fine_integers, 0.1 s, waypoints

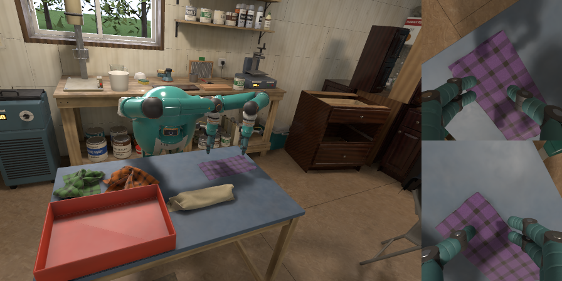R 384 128 95, 2 -3 -100, -84 54 -3, 44, tips 0 -31 146, 12 30 147, -12 30 146. L 442 305 95, 2 0 -100, 83 -55 1, 41, tips 0 30 145, 12 -29 147, -12 -29 146. Base. Camera 1330 -352 689, -79 40 -46, 40 91 11
38410,12839,9480,-15069,27531,-510,4394,0,-3099,14561,1151,2994,14666,-1152,3015,14640,44172,30546,9521,27628,14865,284,4128,0,2954,14514,1151,-2869,14656,-1151,-2898,14634,0,0,0

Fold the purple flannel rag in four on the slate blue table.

38322,13474,9296,-13985,28053,-232,4335,0,-2999,14561,1151,2964,14665,-1152,2920,14640,44853,30099,9393,28180,13901,239,3859,0,2961,14531,1152,-2852,14675,-1151,-2854,14653,-49,8,1
